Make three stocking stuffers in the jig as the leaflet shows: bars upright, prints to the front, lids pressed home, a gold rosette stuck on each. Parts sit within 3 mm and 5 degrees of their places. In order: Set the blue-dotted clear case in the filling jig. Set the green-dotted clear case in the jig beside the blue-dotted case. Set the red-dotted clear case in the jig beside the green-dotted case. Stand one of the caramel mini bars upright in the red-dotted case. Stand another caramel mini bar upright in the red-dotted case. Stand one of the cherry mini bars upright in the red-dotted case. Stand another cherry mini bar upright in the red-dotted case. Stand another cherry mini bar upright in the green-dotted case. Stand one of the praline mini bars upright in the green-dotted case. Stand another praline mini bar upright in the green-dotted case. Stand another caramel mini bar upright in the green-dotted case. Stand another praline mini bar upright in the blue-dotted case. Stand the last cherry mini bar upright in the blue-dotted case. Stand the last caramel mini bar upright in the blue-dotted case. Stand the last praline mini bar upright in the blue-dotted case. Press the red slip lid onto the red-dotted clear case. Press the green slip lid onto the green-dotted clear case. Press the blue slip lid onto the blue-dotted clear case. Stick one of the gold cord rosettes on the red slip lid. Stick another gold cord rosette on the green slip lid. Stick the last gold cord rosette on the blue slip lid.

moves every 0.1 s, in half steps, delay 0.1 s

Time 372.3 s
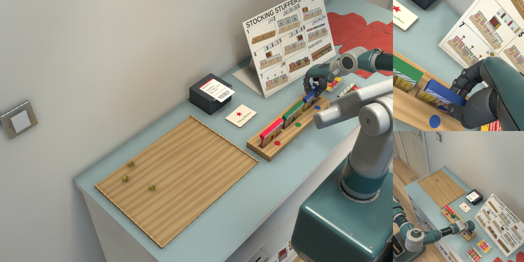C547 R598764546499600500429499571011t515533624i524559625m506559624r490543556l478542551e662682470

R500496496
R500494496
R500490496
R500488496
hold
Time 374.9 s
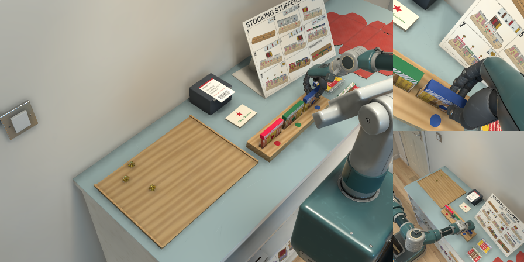C547 R598764545499600500429500571017t515530624i524562626m506563625r490543556l478542551e663682470

Rr500498507l501498506
Rl501500504
Rr500501503l501500502
Rm501501500r500500502l500500502
R500486496r500500502
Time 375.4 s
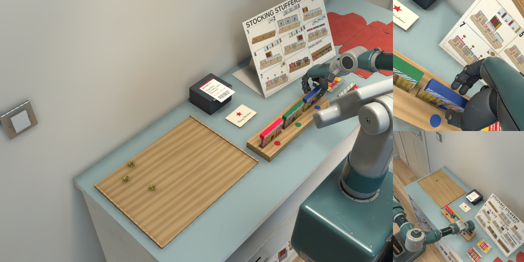C547 R598764545499600500429500571032t515523624i524570626m506570625r490541563l479540557e663682470

R500464496l500500502
R485444485498494499500r500499501
R460440466493482495500r500499501
R433452443491468490500l501499501
R416468427490456483500
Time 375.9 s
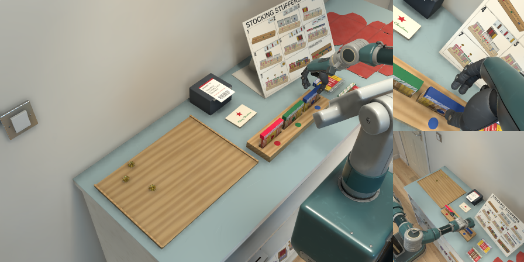C547 R595755543500600498426502567032t515523624i524570626m507571625r490540566l478540559e663679468

R408480420493446480500
R410482420497444477500
R413482428506442476500
R414482437515440476500
R407488447526438479500
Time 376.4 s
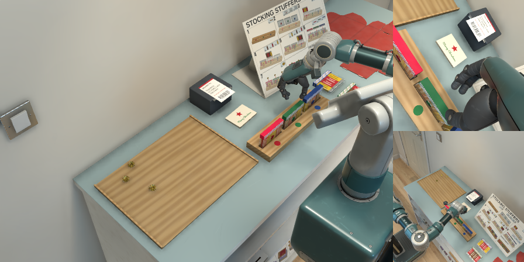C547 R576750526517598498407517533032t515523624i524570626m507571625r490540566l479539560e657697476

R397492456535438484500
R388498461540440489500
R383502463542444494500
R382504461543448501500
R384504455543452507500
